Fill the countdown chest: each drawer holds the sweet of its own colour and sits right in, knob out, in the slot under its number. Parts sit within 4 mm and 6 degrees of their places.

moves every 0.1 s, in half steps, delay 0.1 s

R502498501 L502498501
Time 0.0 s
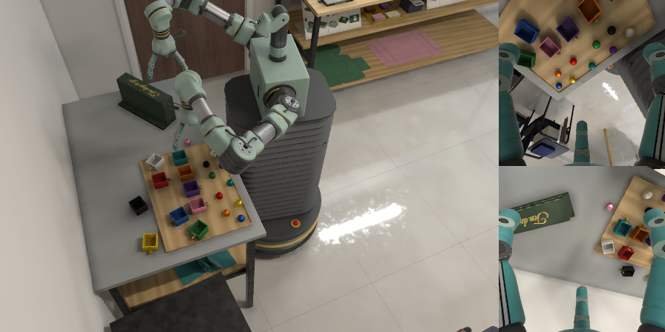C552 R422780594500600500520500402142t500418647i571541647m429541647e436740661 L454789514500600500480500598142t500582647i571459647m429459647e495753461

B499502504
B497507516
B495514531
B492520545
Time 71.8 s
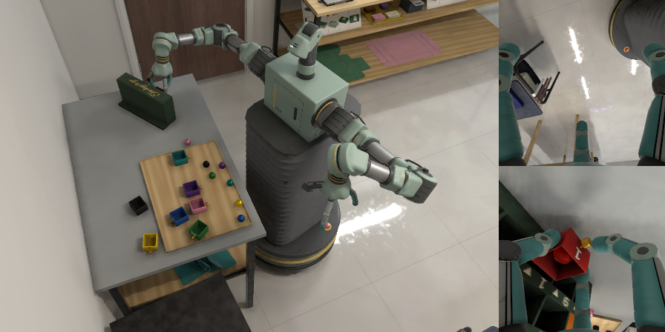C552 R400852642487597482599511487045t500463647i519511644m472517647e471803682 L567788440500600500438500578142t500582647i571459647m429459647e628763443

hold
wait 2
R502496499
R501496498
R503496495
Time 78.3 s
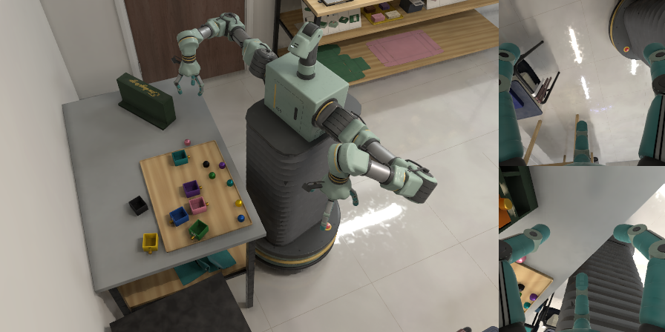C552 R440834622498600491588506547083t500451647i543525647m457525647e471790685 L567788440500600500438500578142t500582647i571459647m429459647e628763443

R492490359516478497500
R478496354512482499500
R474500355511482501500e373430352
R476514361511484501500e393442348
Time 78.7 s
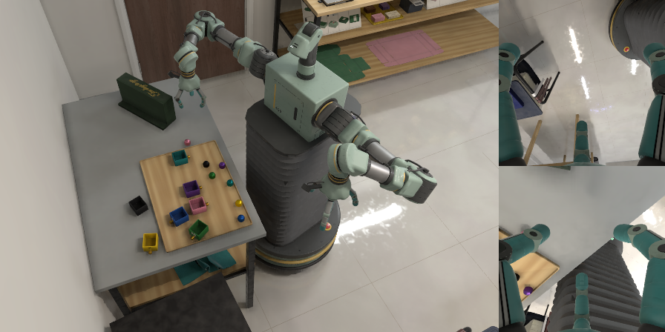C552 R439833597500600502581499559083t500450647i543525647m457525647e445777662 L567788439500600500438500578142t500582647i571459647m429459647e628763443

R479532373509484502500
R484566405507488502500
R490594438
R495598474
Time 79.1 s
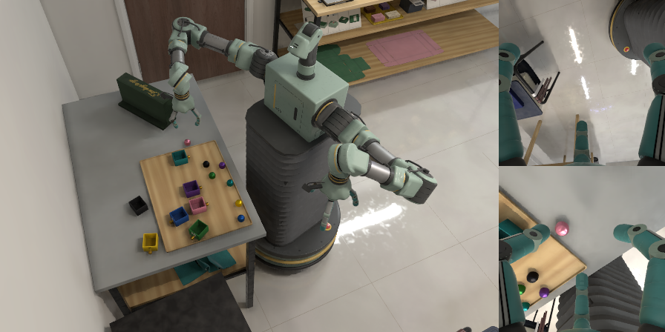C552 R435841575498600509575495566083t500450647i543525647m457525647e432774639 L567788439500600500438500578142t500582647i571459647m429459647e628763443

R498582494
R499548502
R501520504
hold
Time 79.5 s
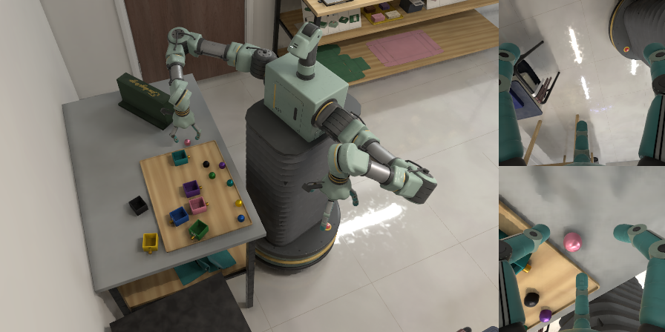C552 R435854573498600509575496566083t500450647i543525647m457525647e431779637 L567788440500600500438500578142t500582647i571459647m429459647e628763443

hold
R501498502
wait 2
R501498504
R499500504
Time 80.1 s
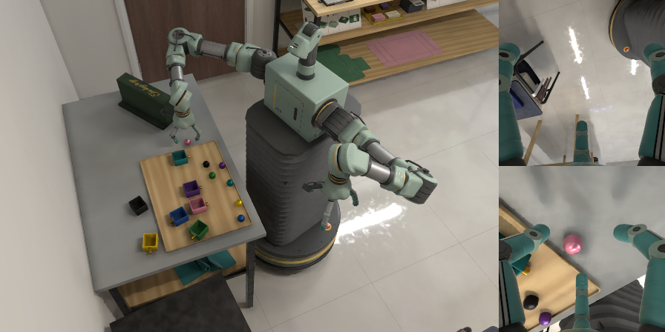C552 R435855573498600508575496566083t500450647i543525647m457525647e431780637 L567788440500600500438500578142t500582647i571459647m429459647e628763443

hold
hold
hold
R502512501502488499500t500504500i496498500m503498500
R502524501502480499500t500512500i490494500m510494500
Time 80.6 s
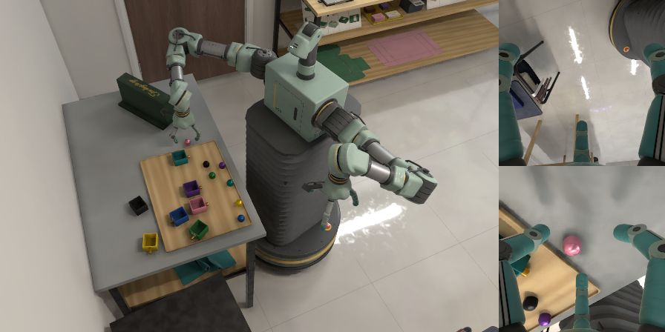C552 R434855574498600508575496566083t500451647i543525647m457525647e431780637 L567788440500600500438500578142t500582647i571459647m429459647e628763443

R502532499502476499500t500512500i490494500m510494500
R500526500500480500500t500512500i490494500m511494500
R501516502t500513500i489494500m511494500
R501506502498494501500t500513500i489494500m511493500
